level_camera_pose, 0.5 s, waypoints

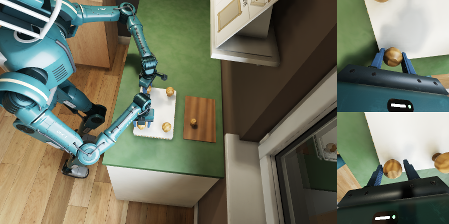R -11 1117 598, 1 100 0, 100 -1 0, 56. L 7 1118 816, 0 100 -1, -43 0 -90, 44. Base. Camera 1165, 9 85 52, 99 -11 0
R497779399501600500600499500056 L502779454500600499457500410044 B500500500

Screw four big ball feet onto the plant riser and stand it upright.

R497779399501600500544500590056 L502780454499600499563500423056
